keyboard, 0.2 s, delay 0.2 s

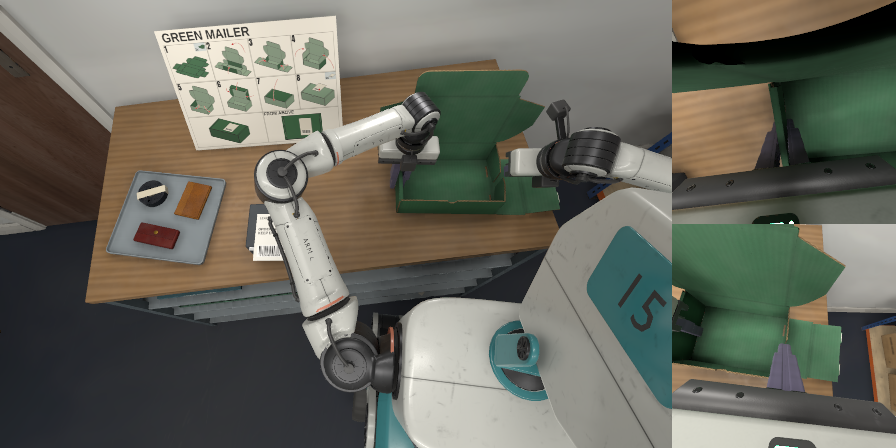R 360 700 392, -1 91 41, 100 1 -2, 0. L 119 803 424, -6 100 -5, 100 5 -3, 12. Base. Camera 819, -5 93 36, 100 5 0

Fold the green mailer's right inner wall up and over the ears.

R> d52 f5 w7 k5 j2 z4 L> x3
